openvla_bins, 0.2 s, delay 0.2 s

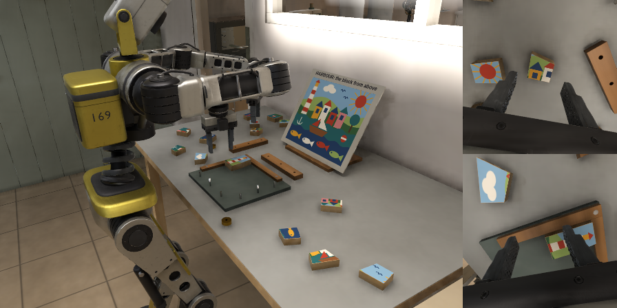R -36 -23 1304, 5 91 42, 93 -20 32, 63. L 99 -154 1566, 5 91 42, -28 42 -87, 63. Base. Camera 601, -5 -91 -42

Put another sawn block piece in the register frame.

119 126 134 124 62 97 145 128 128 128 128 128 128 145 128 128 128
